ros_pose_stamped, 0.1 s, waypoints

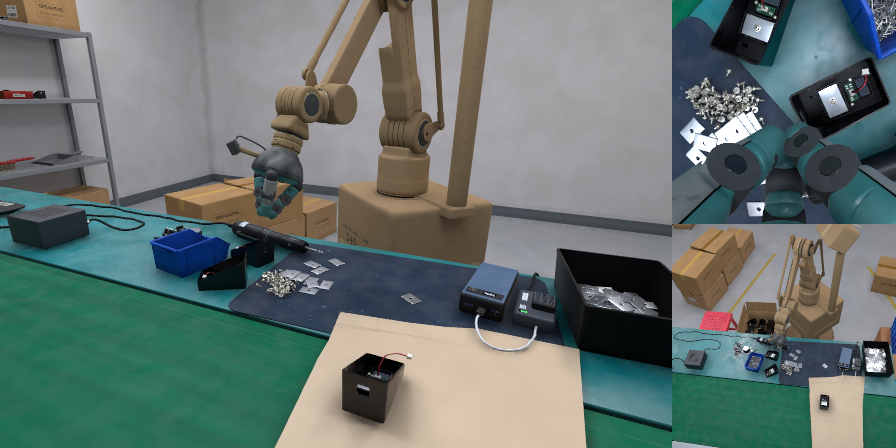R 494 242 123, 37 20 -91, -38 -86 -35, 0, tips 0 -8 118, 9 5 120, -9 5 120. Camera 656 980 342, -37 -87 -32, -92 38 2
pose: {position: {x: 0.4936, y: 0.2423, z: 0.1226}, orientation: {x: -0.950, y: 0.225, z: -0.162, w: 0.144}}
gripper: {position: 0.0000}
thumb: {thumb_x: 0.0000, thumb_y: -0.0084, thumb_z: 0.1184}
index: {index_x: 0.0090, index_y: 0.0052, index_z: 0.1196}
middle: {middle_x: -0.0090, middle_y: 0.0052, middle_z: 0.1196}

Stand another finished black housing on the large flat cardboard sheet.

pose: {position: {x: 0.4936, y: 0.2426, z: 0.1093}, orientation: {x: -0.950, y: 0.228, z: -0.163, w: 0.140}}
gripper: {position: 0.0259}
thumb: {thumb_x: 0.0000, thumb_y: -0.0246, thumb_z: 0.1200}
index: {index_x: 0.0226, index_y: 0.0131, index_z: 0.1216}
middle: {middle_x: -0.0226, middle_y: 0.0131, middle_z: 0.1215}
